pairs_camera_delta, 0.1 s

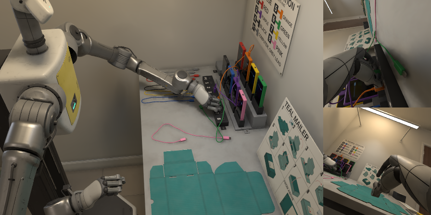R -139 277 1110, 83 7 55, 43 -70 -57, 9, tips 17 33 122, 18 68 124, 7 47 81, -11 44 71. L 285 -9 1513, 89 27 36, -15 -57 80, 5, tips 17 -37 121, 18 -66 123, 7 -49 67, -11 -47 60. Base. Camera 1025, -4 -76 -65

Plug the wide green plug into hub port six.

R: position x=+0 y=+0 z=+0 thumb thumb_x=+0 thumb_y=+0 thumb_z=+0 index index_x=+0 index_y=+0 index_z=+0 middle middle_x=+0 middle_y=+0 middle_z=+0 ring ring_x=+0 ring_y=+0 ring_z=+0 | L: position x=-6 y=-1 z=-2 rotation rx=+0.0 ry=+0.2 rz=+0.1 grip=-1 thumb thumb_x=+0 thumb_y=+1 thumb_z=+0 index index_x=+0 index_y=+1 index_z=+0 middle middle_x=+0 middle_y=+0 middle_z=+0 ring ring_x=+0 ring_y=+0 ring_z=+0 | base forward=+0 left=+0 turn_left=+0.0
